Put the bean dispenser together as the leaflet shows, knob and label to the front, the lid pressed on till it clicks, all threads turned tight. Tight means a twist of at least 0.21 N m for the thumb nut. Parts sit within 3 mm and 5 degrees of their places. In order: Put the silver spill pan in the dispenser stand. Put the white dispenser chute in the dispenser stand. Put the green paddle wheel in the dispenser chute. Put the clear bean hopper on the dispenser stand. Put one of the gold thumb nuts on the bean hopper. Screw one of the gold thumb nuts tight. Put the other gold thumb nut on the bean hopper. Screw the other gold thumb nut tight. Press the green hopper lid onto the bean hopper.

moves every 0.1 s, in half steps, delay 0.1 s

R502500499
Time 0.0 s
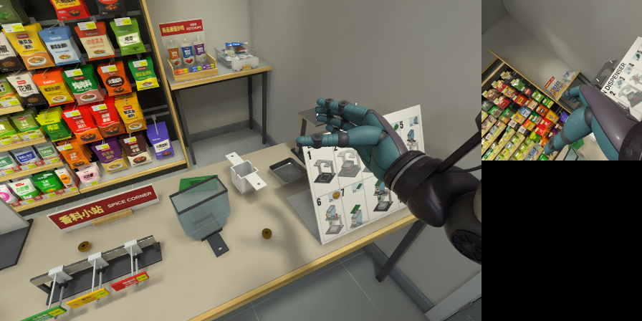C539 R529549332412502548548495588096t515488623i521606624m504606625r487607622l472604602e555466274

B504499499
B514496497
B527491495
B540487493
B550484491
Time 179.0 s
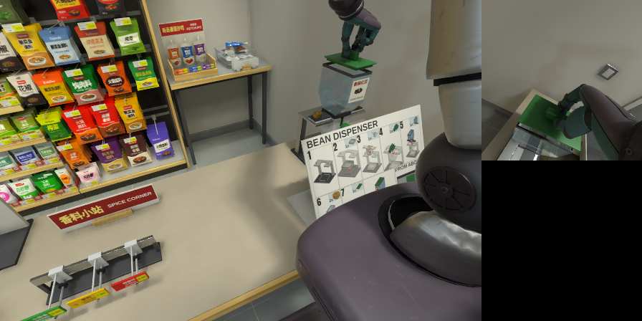C539 R583551435506598521593487535008t515533624i523556625m507556625r491541558l479538554e551468331

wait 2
R501502498
R499506498501498502500
R499508498
R499510498499498504500
R499510498
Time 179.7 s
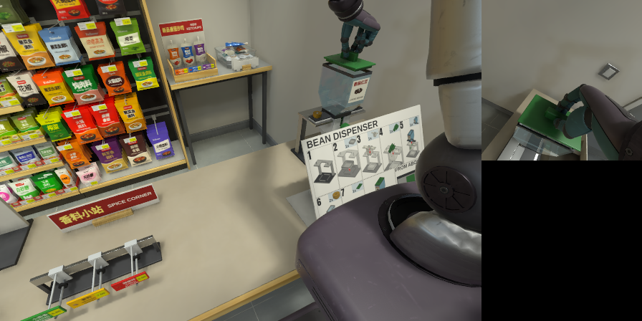C539 R582551435505598521593488536008t515533624i523556625m507556625r491541558l479538554e551468331

R499510498
R499510498
R499510498
R499510498
R501510498
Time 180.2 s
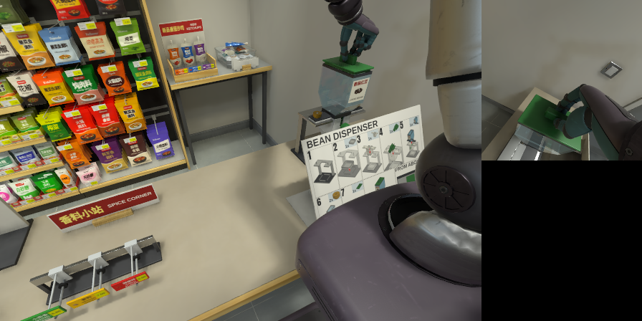C539 R582554435503598521593489536008t515533624i523556625m507556625r491541558l479538554e551468332

R501508498
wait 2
R499504498
R499508498
R499514498
R501520498
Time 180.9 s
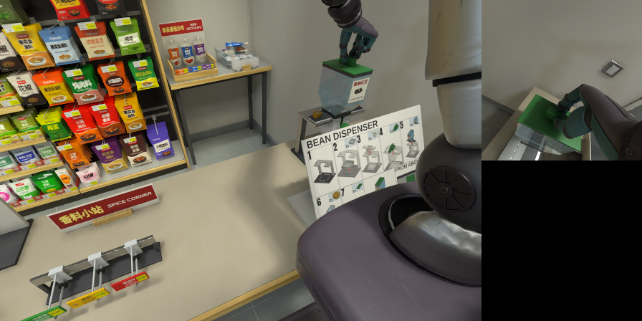C539 R582555435503598521593489536008t515534624i523557625m507556625r491541558l479538554e551468332

R501524498
R501528498
R501530498
R499530498
R499530498
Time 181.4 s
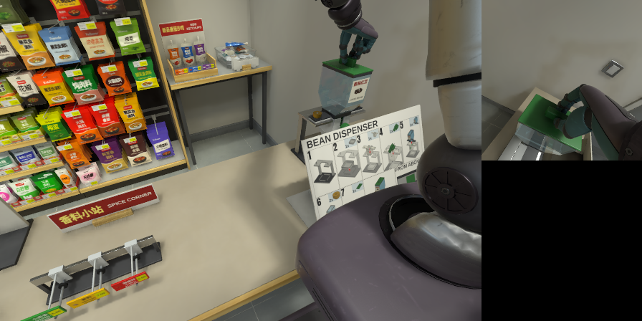C539 R582556435503597522593489536008t516534624i523557625m507556625r491541558l479538554e551469333

R499532498
R499534498
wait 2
R501520498
R501508498
R501500498
R501494498
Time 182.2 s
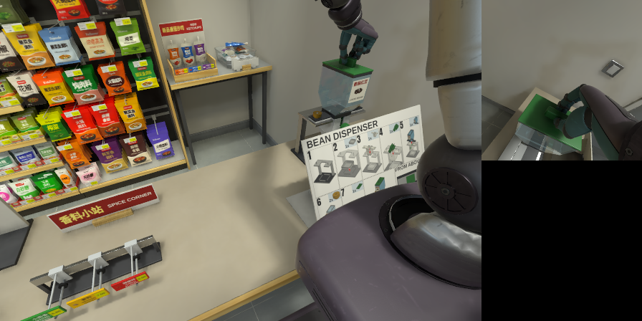C539 R582556435503598522593489536008t516534623i523557625m507557624r491541558l479538554e551469332

R501494498
hold
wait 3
Rt501516495i499492497m499492496
Rt500501500i500499500m500499500
Rt500498500i500502500m500502500
